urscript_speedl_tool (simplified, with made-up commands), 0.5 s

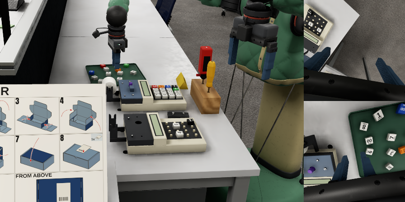R -122 609 1632, 0 100 0, -32 0 95, 30. L 268 357 986, 0 100 0, 55 0 -84, 110. Base. Camera 711, 2 43 90, 100 -5 0

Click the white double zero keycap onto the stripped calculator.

right: speedl(in_tool([0.015, 0.093, 0.102, 0.00, 0.00, -0.05]), a=5)
right: rq_move(186)
left: speedl(in_tool([-0.001, -0.002, 0.000, 0.00, 0.00, 0.00]), a=5)
left: rq_move(0)
set_base([0.000, 0.000, 0.002])
